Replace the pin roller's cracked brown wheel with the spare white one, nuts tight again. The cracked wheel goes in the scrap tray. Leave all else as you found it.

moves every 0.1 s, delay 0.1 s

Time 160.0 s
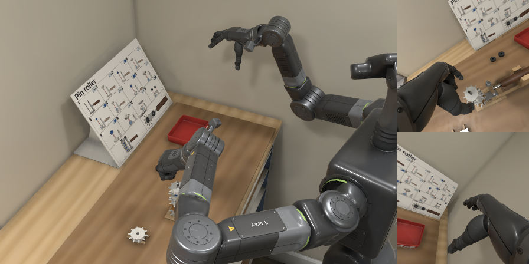C540 R523694582470592524427462557096t515488623i521606624m504606625r487607622l472604602e595726560 L487734479506599514591500459042t515492624i515415625m506456574r490460567l479461560e500683383

L501519500e499503502
L501509500e500499501
hold
hold
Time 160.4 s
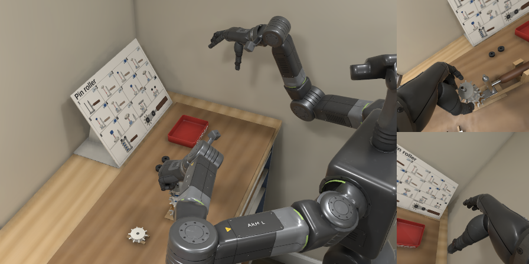C540 R523694582470592524427462557096t515488623i521606624m504606625r487607622l472604602e595726561 L487743479506599514591500459042t515492624i515415625m506456574r490460567l479461560e499685384

hold
hold
Lt500493500i500505500
Lt500488500i500511500
Lt500487500i500512500
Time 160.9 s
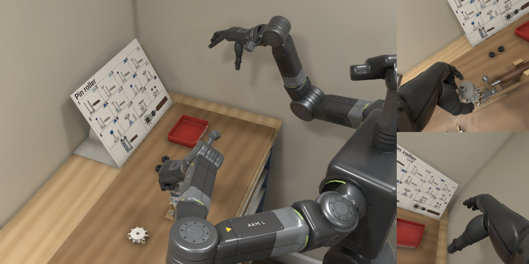C540 R523694582470592524427462557096t515488623i521606624m504606625r487607622l472604602e595726561 L487743479506599514591500459041t515491624i515415625m506456574r490460567l479461560e499685384

Lt500490500i500512500
Lt500491500i500512500
Lt500502500i500502500
Lt501493499i501509498m500500498r500500498l500500498
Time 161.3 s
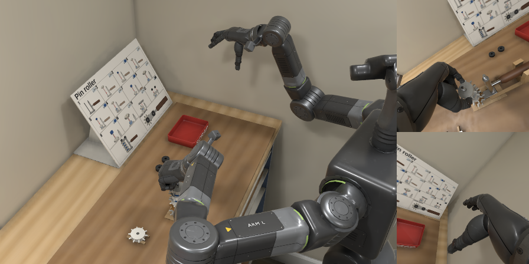C540 R523694582470592524427462557096t515488623i521606624m504606625r487607622l472604602e595726561 L487743479506599514591500459024t515480625i515427626m506456574r490460567l479461560e499685384

Lt501483496i502518495m500500497r500500497
Lt502476494i503522493l501500497
Lm500500497r500500497l501499497
Lt502474493i503524492m500500497r500500497
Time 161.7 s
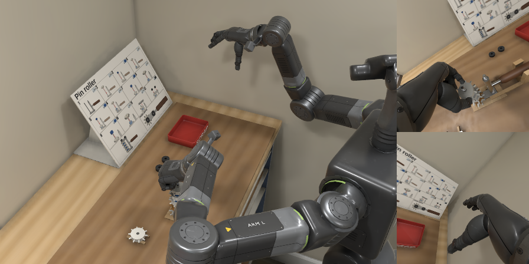C540 R523694582470592524427462557096t515488623i521606624m504606625r487607622l472604602e595726561 L487743479506599514591500459023t515480624i515429625m506456572r490460564l479461558e499685384

Li503524493m500500497r500500497l501500498
Lm500500497r500500497l500500498
Lt502475494i503524493m500500497r500500497l500500498
hold
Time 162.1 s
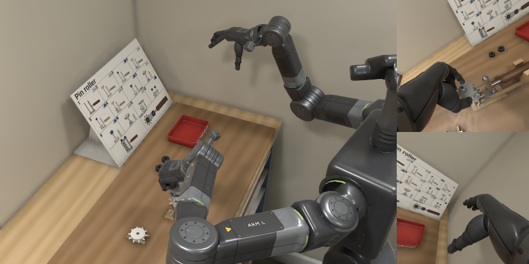C540 R523694582470592524427462557096t515488623i521606624m504606625r487607622l472604602e595726561 L487743479506599514591500459022t515480624i516429625m506456568r490460561l479460555e499685384

L501498500m500500497r500499497l500499498
L501491500
L501482500
L502473500t501475493m500499498r499499499l500499498
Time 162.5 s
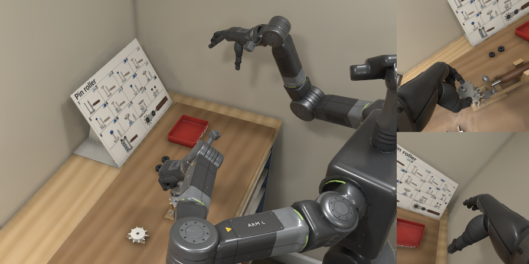C540 R523694582470592524427462557096t515488623i521606624m504606625r487607622l472604602e595726561 L487742479506599514591500459022t516480624i515429625m506456565r490459558l479459552e499685383

L501469500
L494472501
L486480501r500498499
L470490503
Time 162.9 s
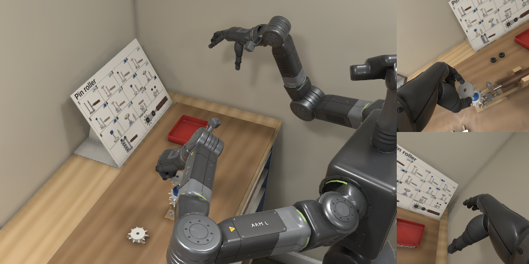C540 R523694582470592524427461557096t515488623i521606624m504606625r487607622l472604602e595726561 L486731479506599515591500459022t515479624i515429625m506455563r490458557l478458551e500682383

L457498504500499500500
L448504505e496500510
L446506505500498501500
L450516504
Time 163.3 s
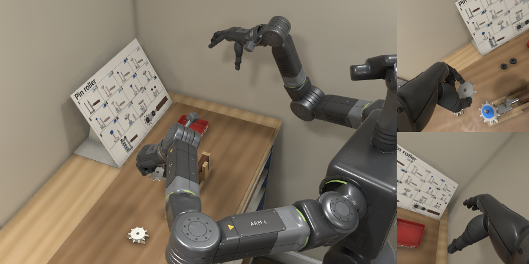C540 R523694582470592524427462557096t515488623i521606624m504606625r487607622l472604602e595726560 L470730481507599514592500460022t515479624i515429625m506455563r490457556l478458551e499682385

L458529503
L473542502
L486551501
L497556501e496520507
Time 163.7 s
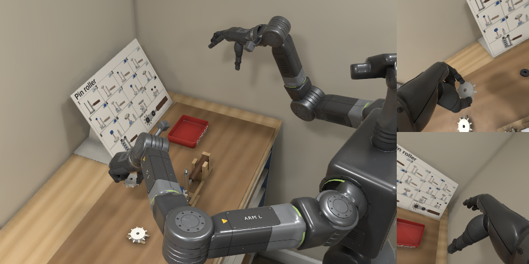C540 R523694582470592524427462557096t515488623i521606624m504606625r487607622l472604602e595726560 L452740482506599514592500461022t515479624i515429625m506455563r490457556l478458551e497686390

L501556500e496519509
L502547500e497516508
L502536500
L501523500
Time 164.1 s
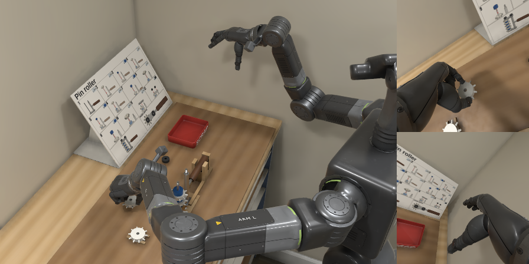C540 R523694582470592524427462557096t515488623i521606624m504606625r487607622l472604602e595726560 L451763482506599514592500461022t515479624i515429625m506455563r490457556l478458551e495694393

L502514500500499500500
L501505500
hold
hold
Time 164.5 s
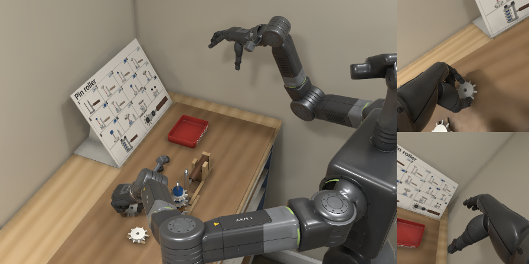C540 R523694582470592524427462557096t515488623i521606624m504606625r487607622l472604602e595726560 L451770482506599514592500462022t515479624i515429625m506455563r490457556l478458551e495697394

L502499500
hold
Lt500488497i501513497
Lt500501500i500501500
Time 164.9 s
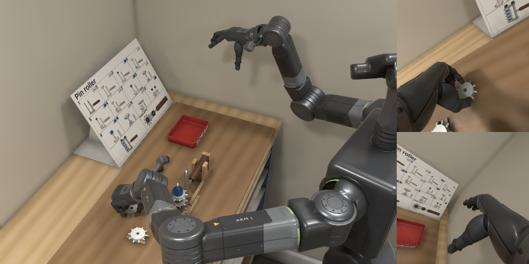C540 R523694582470592524427462557096t515488623i521606624m504606625r487607622l472604602e595726560 L451770482506599514592500462022t515479624i515429625m506455563r490457556l478458551e495697394

Li500499500
Lt500501500i500498500
Lt500501500i500498500
Lt500502500i500498500
Lt500504500i501496500
Li501497500
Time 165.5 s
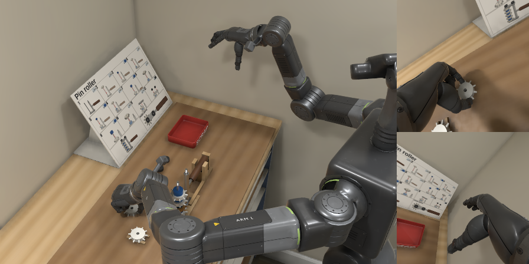C540 R523694582470592524427462557096t515488623i521606624m504606625r487607622l472604602e595726560 L451770482506599514592500462027t515482624i515426625m506455563r490457556l478458551e495697394

Lt500502500
Lt500499500m500501504r500502504l500502503
Lm500500506r500501503l500501503
Lm500500506r500502507l501502506
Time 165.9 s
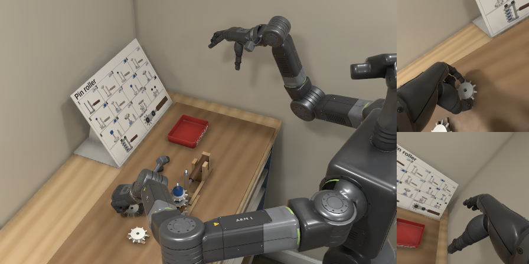C540 R523694582470592524427462557096t515488623i521606624m504606625r487607622l472604602e595726560 L451770482506599514592500462031t515485624i516423625m506455564r490457556l478458551e495697394

L501493500m500500506l501501503
L501484500m500501505r500500504
L501471500m500501504r500500502l500500502
L502458500r500500502l500500503
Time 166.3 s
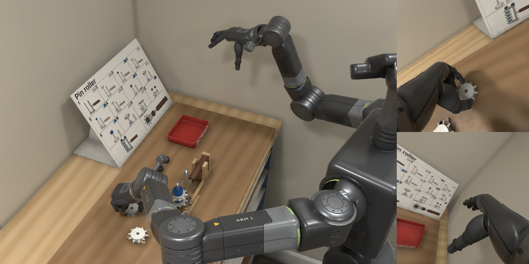C540 R523694582470592524427462557096t515488623i521606624m504606625r487607622l472604602e595726560 L450768482506599514592500462030t515484624i516423625m506456572r490459563l479460556e495696394

L502448500m500500501l500500502e502479494
L502444501m500500501r500500502l500500502e503478496
L506445500r500501501e503480497
L513448499e504481495
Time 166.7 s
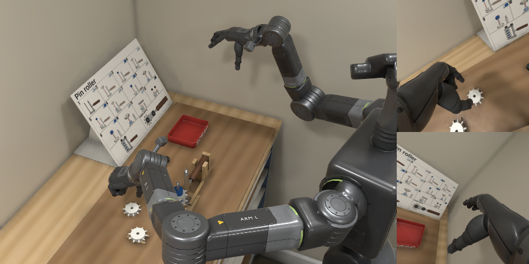C540 R523694582470592524427461557096t515488623i521606624m504606625r487607622l472604602e595726560 L451749482506599515592500462029t515484624i516423625m506456574r490459565l478460558e496689391

L524456498
L538468497
L549480496
L554488495
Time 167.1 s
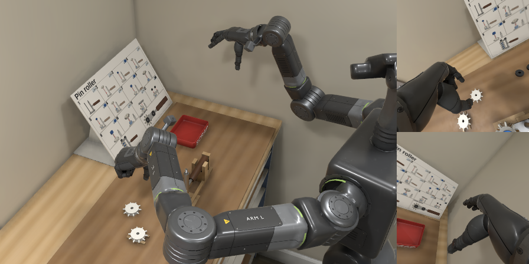C540 R523694582470592524427462557096t515488623i521606624m504606625r487607622l472604602e595726560 L460732482506599515592500462029t515484624i516423625m506457574r490460566l478460559e498682387

L553495496
L550498496e503494496
L539505497
L525517498
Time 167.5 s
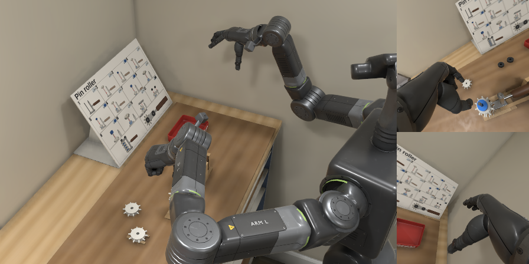C540 R523694582470592524427462557096t515488623i521606624m504606625r487607622l472604602e595726560 L480729480505599515592501462029t515484624i516423625m506457574r490460566l478460559e500681383

L513529499
L505535500
L502532500
L502525500
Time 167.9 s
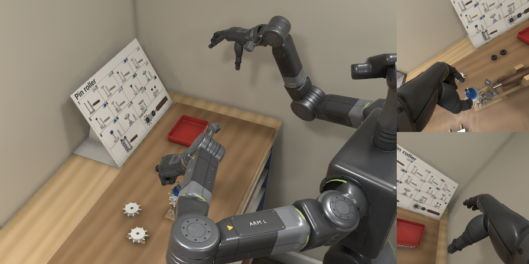C540 R523694582470592524427462557096t515488623i521606624m504606625r487607622l472604602e595726560 L487739479506599514592500462029t515484624i516423625m506457574r490460566l478460559e499684384

L502514500
L502505500
hold
L501499500
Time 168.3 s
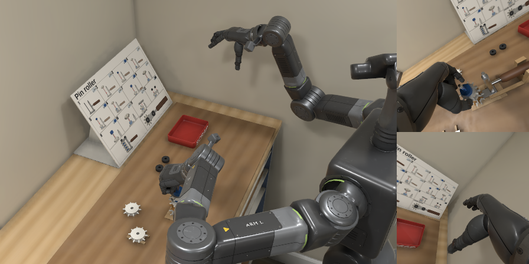C540 R523694582470592524427462557096t515488623i521606624m504606625r487607622l472604602e595726560 L487746479506599514592500462029t515484624i516423625m506457574r490460566l478460559e498687384

hold
Lt500497500i500503500
L501499501t500492500i500508500
Lt500488500i500512500
L501499501t500489500i500512500
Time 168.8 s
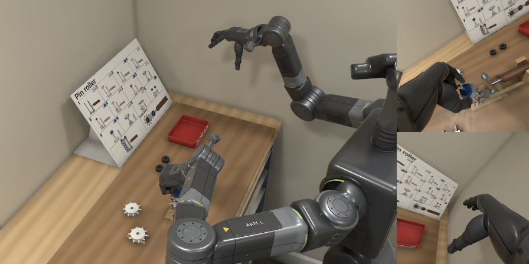C540 R523694582470592524427462557096t515488623i521606624m504606625r487607622l472604602e595726560 L487747479506599514592500462023t515480624i516428626m506457574r490460566l478460559e498687385

Lt499490500i500512500
Lt500498499i500504499
Lt501489497i502512496m500500498r500499498l501500498
Lt502481493i503519492m500500497r500500497
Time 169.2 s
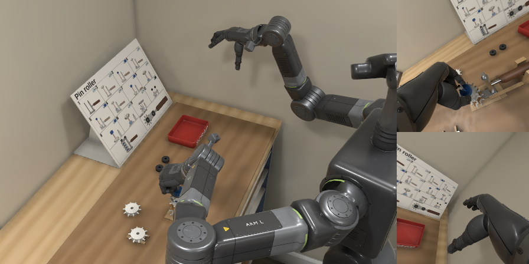C540 R523694582470592524427462557096t515488623i521606624m504606625r487607622l472604602e595726560 L487746480506599514592500462015t515475625i515434626m506456574r490460566l478460559e498687385

Lt502477493i503521492l501500497
Lt502476492i503522492m500500497r500500497
L501495500t502480494i503519494m500500497r500500497l500500498
L501490499t501487497i502512497m500500497l500500498
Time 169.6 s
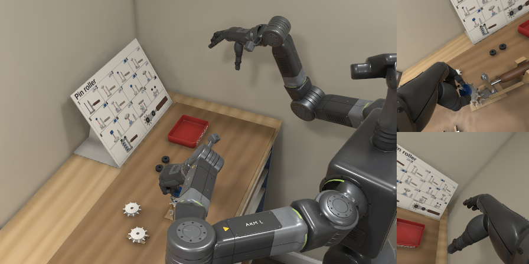C540 R523694582470592524427462557096t515488623i521606624m504606625r487607622l472604602e595726560 L487747480506599514592500462013t515474624i515435625m506456571r490460562l479460556e498687385

L501482499t501490498i502510498m500500497r500500497l500500498e502491497
L501475500m500500497l500499498e502489498
L501470500m500500497r500499497l500499498e503487499
L501470500m500500497l500499498
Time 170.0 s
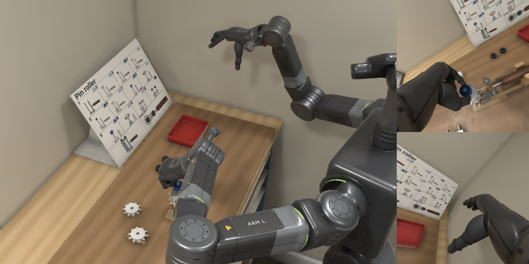C540 R523694582470592524427462557096t515488623i521606624m504606625r487607622l472604602e595726560 L487739480506599515592500462014t515474624i516434626m507456567r490460559l479460554e499684384

L498474500
L491477501m500499498r499499498l500499498
L479486502
L465494503
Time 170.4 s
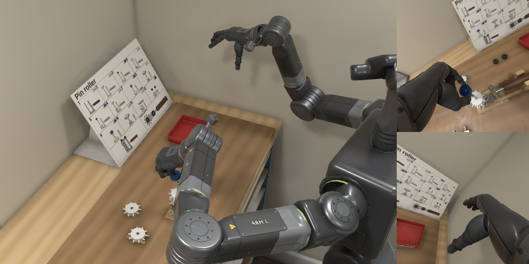C540 R523694582470592524427462557096t515488623i521606624m504606625r487607622l472604602e595726561 L484729480506599514592500462014t515474624i516435626m507456564r490459557l478459552e500681384

L454501504m500499499r500498499
L447504505t501488497i501512497e496502509
L447509504t502485497i502514496m500500499e495503512
L451518504t502483496i502516495e494507514
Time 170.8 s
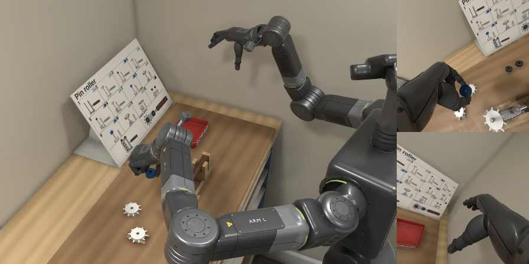C540 R523694582470592524427462557096t515488623i521606624m504606625r487607622l472604602e595726560 L464730481506599514592499462015t515474624i515435626m507455563r490457556l478458551e499682386

L463530503t502481495i502518494e494513512
L477543502t502479494i502521493e495515509
L490551501t503477493i504523492
L498555500
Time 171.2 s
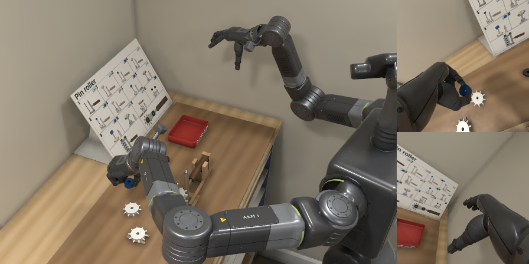C540 R523694582470592524427462557096t515488623i521606624m504606625r487607622l472604602e595726560 L450744482507599514592499462014t515474624i515435626m507455562r490457556l478458551e496686391

L501550500i504522492
L502540500
L502528500t502480494i501519493
L502518500t502487497i501512497e499505504
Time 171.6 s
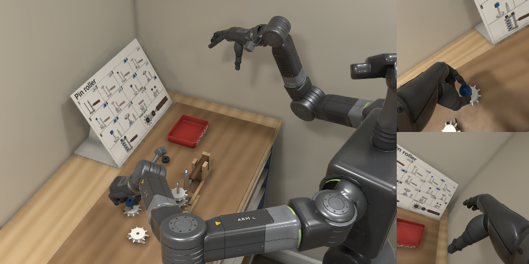C540 R523694582470592524427462557096t515488623i521606624m504606625r487607622l472604602e595726560 L450764482506599514592500462013t515474624i516435626m507455562r490457556l478458551e495694393

L501508500t502490497i501510497
L501502500i501510497
hold
hold
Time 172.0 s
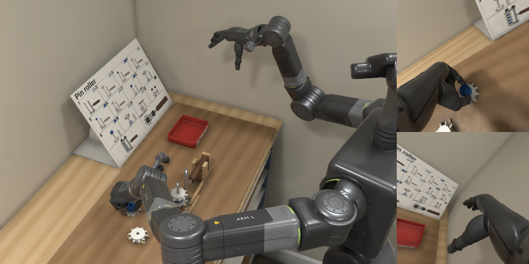C540 R523694582470592524427462557096t515488623i521606624m504606625r487607622l472604602e595726560 L450767482506599514592500462015t516474624i516435626m507455562r490457556l478458551e495695394

hold
Lt500494499i500505499
Lt499500500i501500500
Lt500501500i500499500
Lt500502500i500499500
Lt501502500i500498500
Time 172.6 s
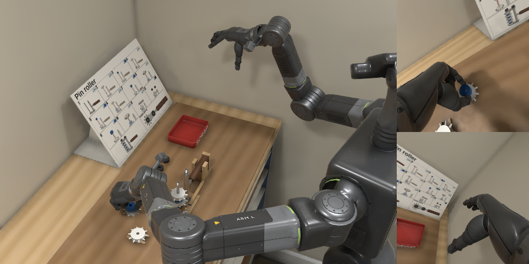C540 R523694582470592524427462557096t515488623i521606624m504606625r487607622l472604602e595726560 L450767482506599514592500462017t515475624i516433626m507455562r490457556l478458551e495695394

Lt500503500i500497500
Lt500508500i500491500m500501504r500502504l500501503
Lt500513500i500486500m500501506
Lt500514500i500485500r500502507l501502506
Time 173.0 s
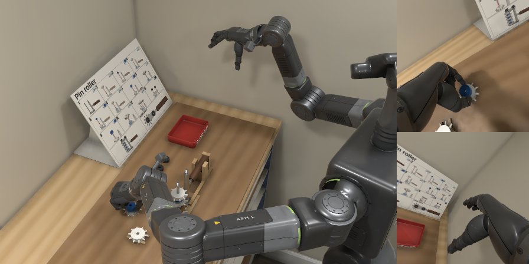C540 R523694582470592524427462557096t515488623i521606624m504606625r487607622l472604602e595726560 L450767482506599514592500462022t516479624i515429626m507455563r490457556l478459551e495695394

Lt500509500m500500506r500501505l500501504
Lm500500506r500500504l500500503
Lr500500502l500500502
Lr500500502
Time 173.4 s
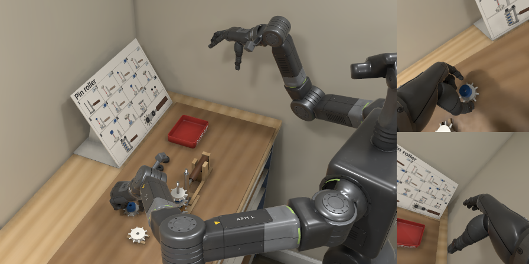C540 R523694582470592524427462557096t515488623i521606624m504606625r487607622l472604602e595726560 L450767482506599514592500462041t516492624i515415626m507456571r490460563l478460557e495695394

Lm500500501r500500502
Ll501500501
Lt499500500r500500501
L501493500
L502484500l500501501
L502471500
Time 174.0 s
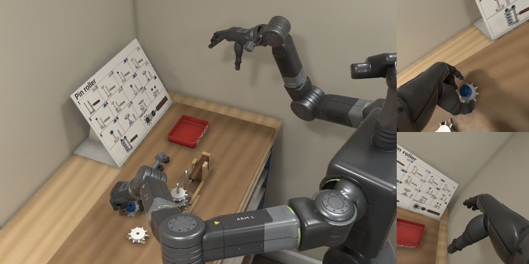C540 R523694582470592524427462557096t515488623i521606624m504606625r487607622l472604602e595726560 L450767482506599514592500462042t515492624i515415626m507456574r490459566l479460559e495695394

L502458500
Re500501500 L502448500e503480495
L503444500e503478497
L509446500e504481494
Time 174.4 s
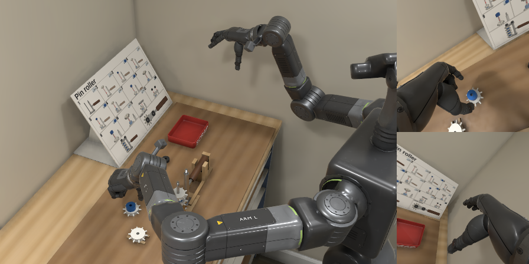C540 R523694582470592524427462557096t515488623i521606624m504606625r487607622l472604602e595726560 L450752482506599515592500462042t515492624i515414626m507456574r490460566l478461560e496690392

L520452499e505484491
L534462498500501500500e506486488
L547475496
L553487496
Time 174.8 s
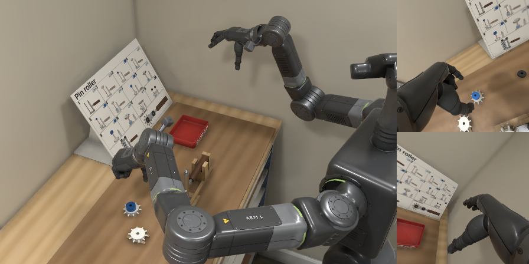C540 R523694582470592524427462557096t515488623i521606624m504606625r487607622l472604602e595726560 L457732482506599515592501461042t515492624i515414626m507456574r490460566l478461560e498682388

L556492496
L552497496
L543502497499501499500
L531512498e500500500
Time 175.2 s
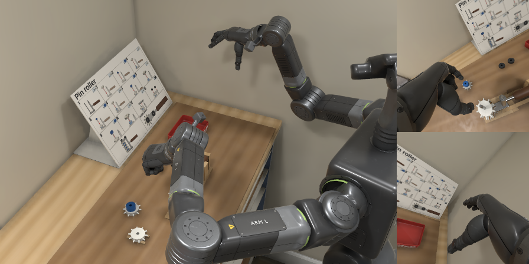C540 R523694582470592524427462557096t515488623i521606624m504606625r487607622l472604602e595726560 L479729480505599515592501461042t515492624i515414626m507456574r490460566l478461560e500681384

L517525499e498506501
L507535500e497510502
L502538500e497512504
L502534500
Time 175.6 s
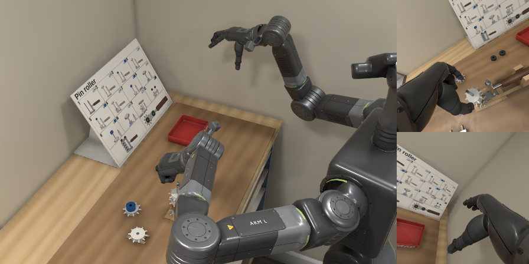C540 R523694582470592524427461557096t515488623i521606624m504606625r487607622l472604602e595726560 L487738480506599514592500461042t515492624i515414626m507456574r490460566l478461560e499683384

L502524500
L502515500
hold
hold
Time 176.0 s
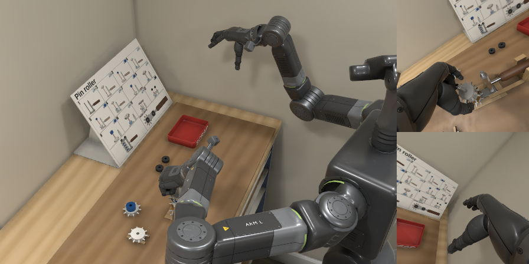C540 R523694582470592524427462557096t515488623i521606624m504606625r487607622l472604602e595726561 L487749480506599514592500460042t515492624i515414626m507456574r490460566l478461560e498687385

hold
Lt500497500i499501499
Lt500492500i499507499
Lt500488500i500511500
Lt500489500i500513500
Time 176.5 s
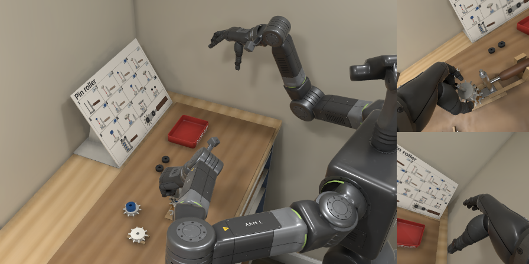C540 R523694582470592524427462557096t515488623i521606624m504606625r487607622l472604602e595726561 L487750480506599514592500460036t515488624i515418625m507456574r490460566l478461560e498687385

Lt500490500i500512500
Lt500491500i500512500
Lt501499499i501504499
Lt501490498i502512497m500500498r500500498l501499498
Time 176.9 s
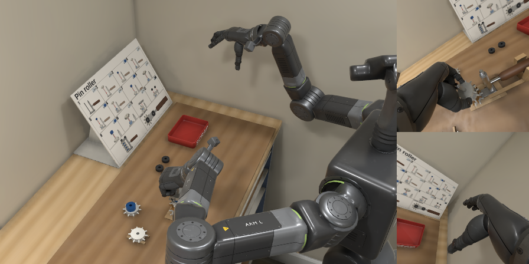C540 R523694582470592524427462557096t515488623i521606624m504606625r487607622l472604602e595726561 L487749480506599514592500460024t514481625i514428626m507456574r490460566l478461560e498687385

Lt502480495i503521494m500500497r500500497
Lt502476494i503521494l501500497
Lt502474493i503523493m500500497r500500497l501500497
Lm500500497r500500497
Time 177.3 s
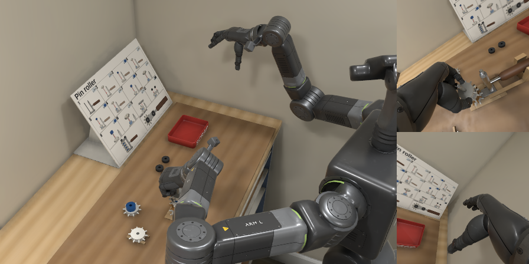C540 R523694582470592524427462557096t515488623i521606624m504606625r487607622l472604602e595726561 L487750480506599514592500460023t515480624i515429625m507456571r490460563l479461557e498687385

Lt502475494i503524493m500500497l500500498
Lm500500497r500500497l500500498
hold
Lm500500497r500499497l500499498
L501495500
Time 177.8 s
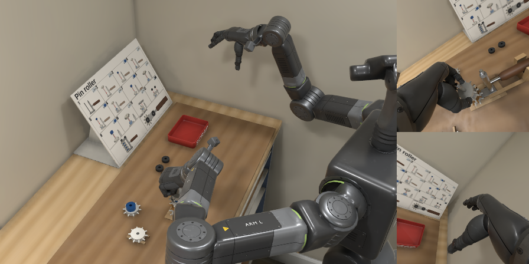C540 R523694582470592524427462557096t515488623i521606624m504606625r487607622l472604602e595726561 L487750480506599514592500460023t515480624i515429625m507456567r490460559l479461554e498687385

L501488500t501475494m500500497r500499498l500499498
L501478500
L502470499m500499498r499499498l500499499
L502465499
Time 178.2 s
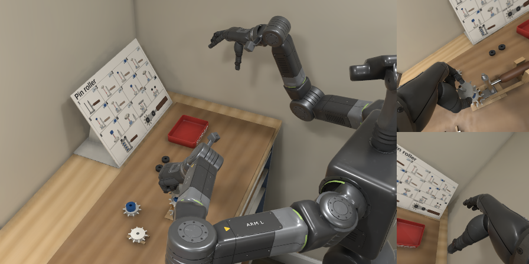C540 R523694582470592524427462557096t515488623i521606624m504606625r487607622l472604602e595726561 L487744480506599514592500460022t515480624i514429625m507456564r490459557l479459552e499686384

L501465500
L498469502
L493475506e501487504
L482485513
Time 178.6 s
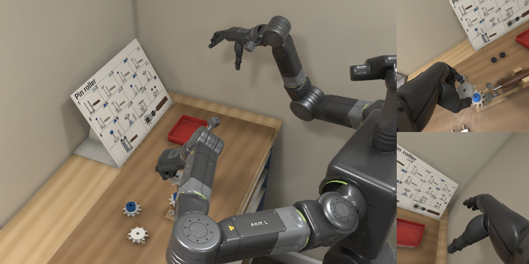C540 R523694582470592524427461557096t515488623i521606624m504606625r487607622l472604602e595726561 L486731480506599514592500460023t515480624i514429625m507455563r490458556l478459551e500682384

L469495521
L460502527
L455504529501499501500
L457512528e492503532
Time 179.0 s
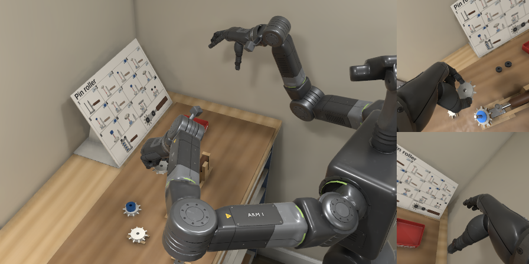C540 R523694582470592524427462557096t515488623i521606624m504606625r487607622l472604602e594726561 L472729489507599514592499460023t515480624i514429625m507455563r490458556l478459551e498680391

L462524525e493506530
L473537518
L485548509
L494554503
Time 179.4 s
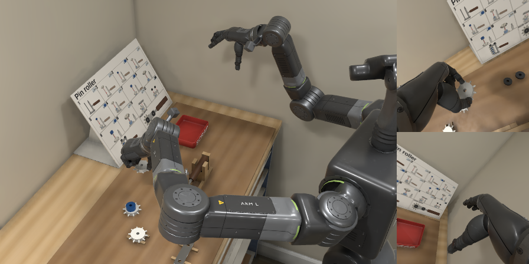C540 R523694583470592524427462557096t515488623i521606624m504606625r487607622l472604602e595726561 L458741498506599514592500461023t515480624i514429625m507455563r490458556l478459551e495683403

L499557500
L501551500e497522509
L502542500e498517509
L502529500e499512506
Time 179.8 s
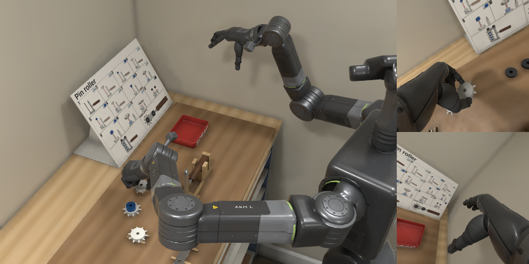C540 R523694582470592524427461557096t515488623i521606624m504606625r487607622l472604602e595726561 L457763498506599514592500461023t515480624i514429625m507455563r490458556l478459551e493693406

L502518499
L501509500
L501503500
hold
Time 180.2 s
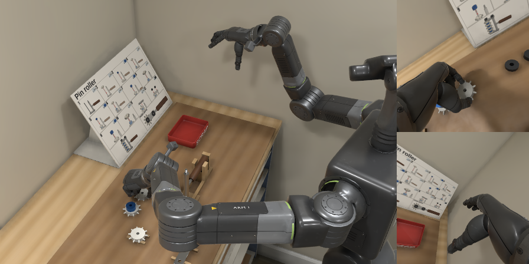C540 R523694582470592524427462557096t515488623i521606624m504606625r487607622l472604602e595726561 L457770498506599515592500461023t515480624i514429625m507455563r490458556l478459551e493696408

hold
Lt500487498i502513498
Lt500501500i500501500
Li500499500
Lt500501500i500499500
